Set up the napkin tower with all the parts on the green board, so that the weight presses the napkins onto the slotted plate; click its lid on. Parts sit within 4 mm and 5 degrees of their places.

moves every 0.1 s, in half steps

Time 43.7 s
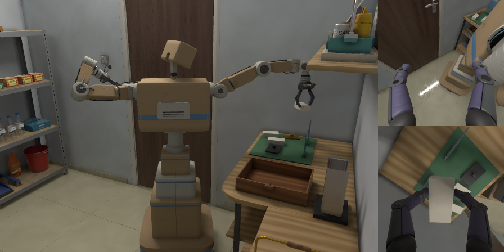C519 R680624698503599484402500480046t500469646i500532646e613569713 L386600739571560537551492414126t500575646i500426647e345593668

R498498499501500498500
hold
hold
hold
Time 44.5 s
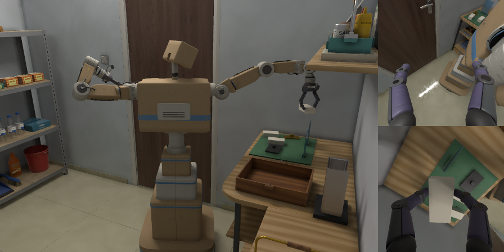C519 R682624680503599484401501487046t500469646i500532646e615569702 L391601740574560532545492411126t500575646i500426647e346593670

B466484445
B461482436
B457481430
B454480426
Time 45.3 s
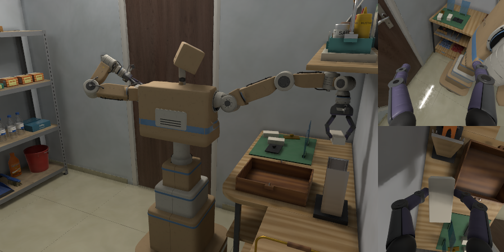C519 R668624559496599485404500528046t500469646i500532646e616568609 L427600732580560499505492400126t500575646i500426647e356593687

B464484440
B470487451
B476489462
B485492475
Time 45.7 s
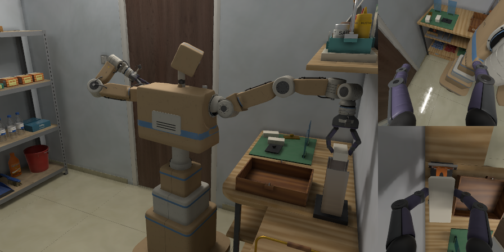C519 R652624522494599486409501541046t500469646i500532646e607568576 L436600726579560489491492401126t500575646i500426647e362593692

B493496488
hold
hold
hold
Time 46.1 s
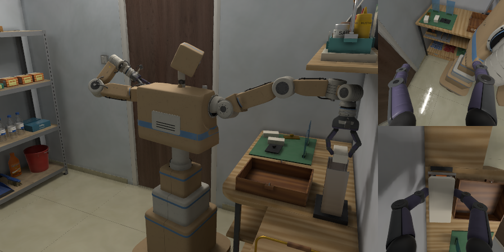C519 R651623520494599486409501542046t500469646i500532646e605568571 L438601726579560488490492401126t500575646i500426647e363593693

hold
hold
hold
hold
R498508502
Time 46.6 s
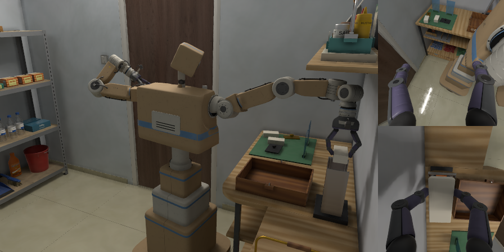C519 R651624520494599486409501542046t500469646i500532646e605569571 L438600726579560488490492401126t500575646i500426647e363593693

R498520504500502500500
R499526506
R498526504
R498522502
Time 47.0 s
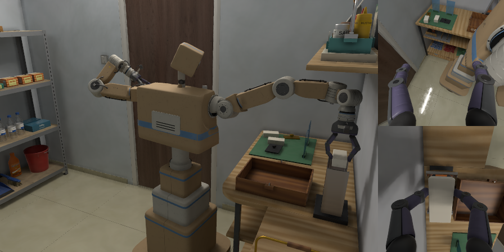C519 R651629520494599486410500543046t500469646i500532646e605569571 L438600726579560488490492401126t500575646i500426647e363593693

R498520502
R498520500
R498522500
R498536500
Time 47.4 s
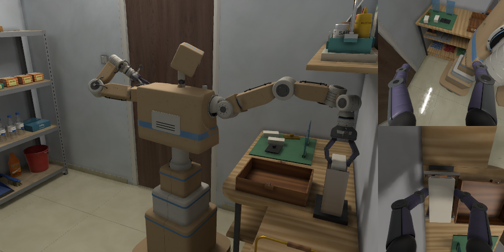C519 R651634520494599486410500543046t500469646i500532646e605569570 L438600726579560488490492401126t500575646i500426647e363593693

R498552500
R498562500
R498564502502500500500
R498564500
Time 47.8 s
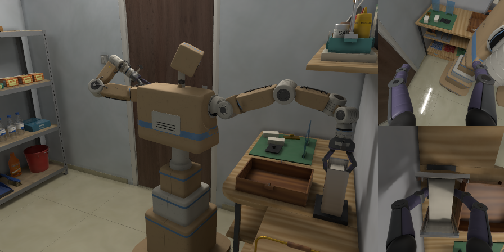C519 R651648521493599486410500543046t500469646i500532646e605573567 L438600726579560488490492401126t500575646i500426647e363593693

R498564500500500500500
R498562500
R498554502
R498540502
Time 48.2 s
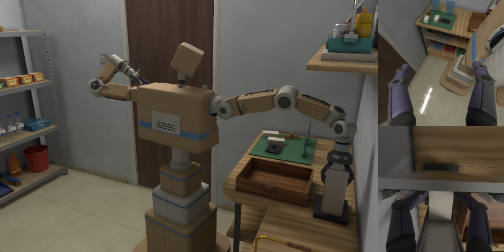C519 R651661521493599486410500543046t500469646i500532646e606580564 L438600726579560488490492401126t500575646i500426647e363593693

R498526500
R498516500
R498510500
hold
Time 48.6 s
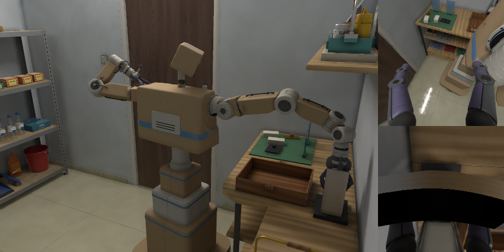C519 R651666521493599486410500543046t500469646i500532646e607582564 L438600726579560488490492401126t500575646i500426647e363593693

R498498500
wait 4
R498496500
hold
hold
Rt500504500i500493499
Rt500499500i500499500
Rt500498500i500502500
R498496500t500496500i500504500
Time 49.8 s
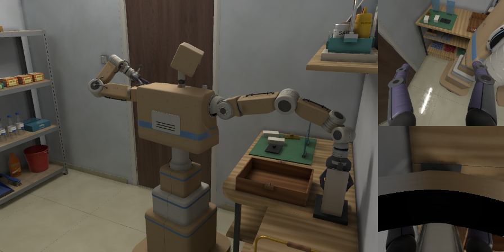C519 R651666521493599486410500543051t500466646i500533646e607582563 L438600726579560488490492401126t500575646i500426647e362593693

Rt500490500i500511500
Rt500489500i500511500
Rt500493500i500507500
hold
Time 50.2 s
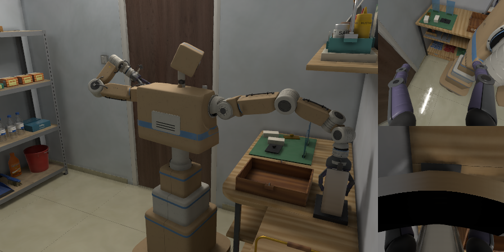C519 R651666520493599486410500543070t500456646i500543647e607582563 L438600726579560488490492401126t500575646i500426647e362593693

hold
R498496500
R498488500
R498476500
R498456500
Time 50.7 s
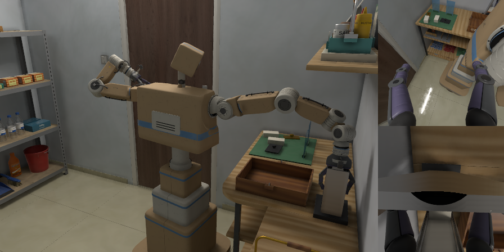C519 R651663520493599486410500543070t500456646i500543647e606581564 L438600726579560488490492401126t500575646i500426647e362593693

R498436502
R498416502
R498398500
R498392500
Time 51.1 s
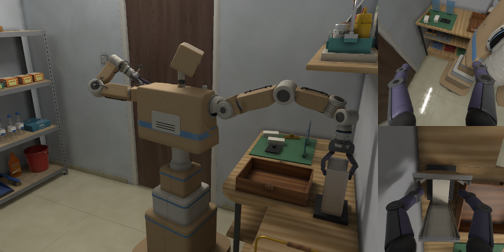C519 R651645520494599486410500543070t500456646i500543647e605573567 L438600726579560488490492401126t500575646i500426647e363593693

R498396500
R498414500
R498442500
R498468500
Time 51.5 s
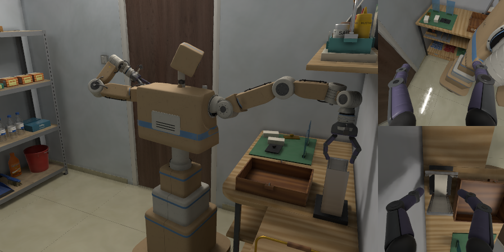C519 R651629521493599486410500543070t500456646i500543647e605569571 L438600726579560488490492401126t500575646i500426647e362593693

hold
R498496500
hold
hold
B501502502
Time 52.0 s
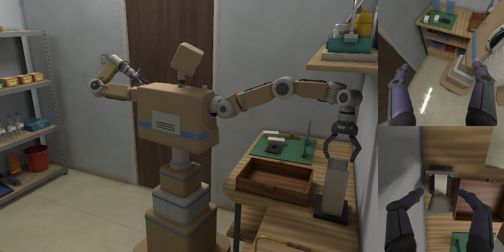C519 R651629521493599486410500543070t500456646i500543647e605569571 L438600726579560488490492401126t500575646i500426647e362593693

B505508510
B510516522
B515525534
B519533544
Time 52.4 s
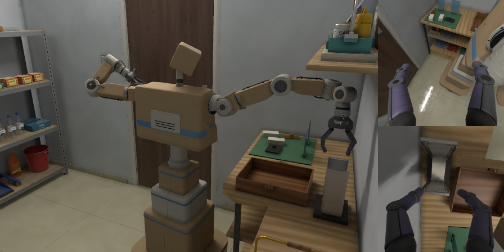C519 R655629541494599486407500536070t500456646i500543647e606568585 L428600730580560494498493400126t500575646i500426647e357593692

B524541555
B527547564
B529552570
B531557576
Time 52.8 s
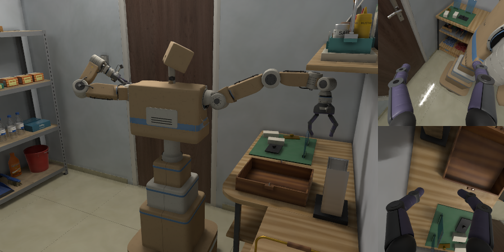C519 R660629596497599485402500518070t500456646i500543647e604568626 L401600738580560509517492402126t500575646i500426647e340593687

B533560579
B534561581
B533560580
B532558577
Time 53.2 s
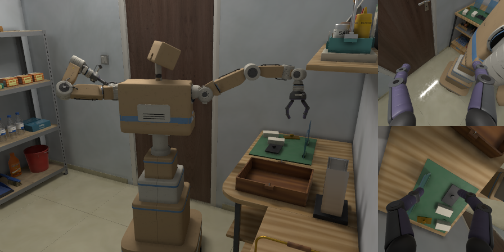C519 R652629664501599484400500494070t500456646i500543647e590568680 L366601741575560527539492408126t500575646i500426647e318593677

B530555573
B528550567
B526545561
B521537550
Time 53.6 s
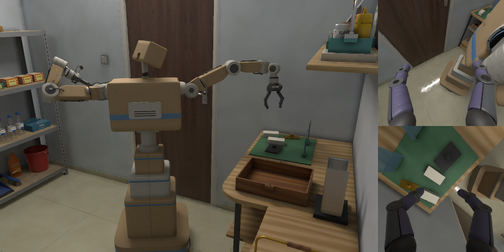C519 R633628716504599485403500475070t500456646i500543647e569569721 L338601737569560541556492418126t500575646i500426647e303593665

B518531542
B513521529
B508513517
hold
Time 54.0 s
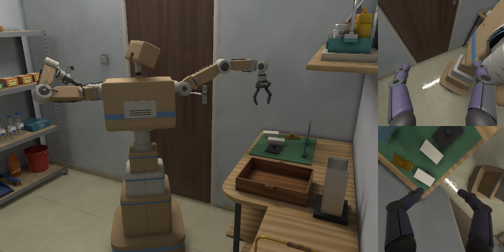C519 R623628735505599485405500468070t500456646i500543647e556569739 L326601734566559546562492422126t500575646i500426647e297593657

hold
hold
hold
hold
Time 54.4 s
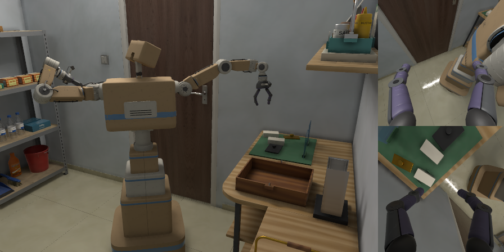C519 R623629735505599485405500468070t500456646i500543647e556569739 L327600734565560546562492422126t500575646i500426647e296593658

hold
hold
hold
R503500500500496500500
R506506502498492499500
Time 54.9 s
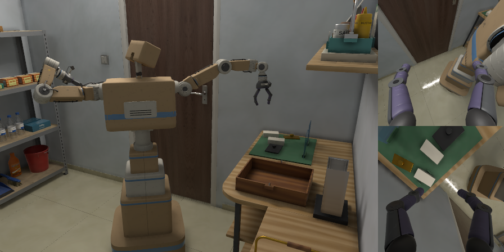C519 R624629735505599486406500467070t500456646i500543647e556569739 L327600734566560546562492422126t500575646i500426647e296593658

R512514504497484498500
R519522508495476496500
R524528511494468495500
R525530510494466495500
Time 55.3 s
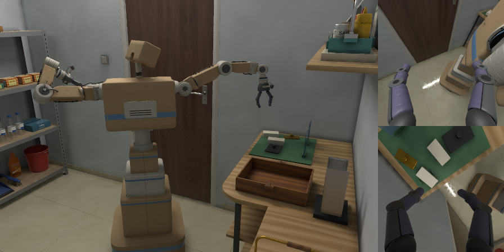C519 R628634736509598483412500452070t500456646i500543647e557572740 L327600734566560546562492422126t500575646i500426647e296593658

R525532510494466495500
R525534510495464493500
R524538509495464493500
R521538509496464492500
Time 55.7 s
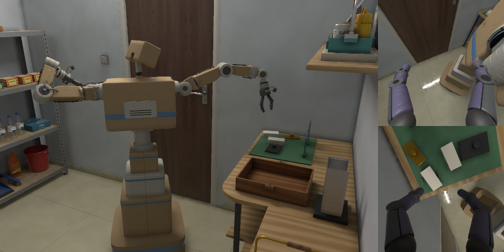C519 R633642738517597482427500431070t500456646i500543647e558575741 L327600734566560546562492422126t500575646i500426647e296593658

R518538506496464492500
R518538506496464492500
R518538506496464492500
R518540506496464492500
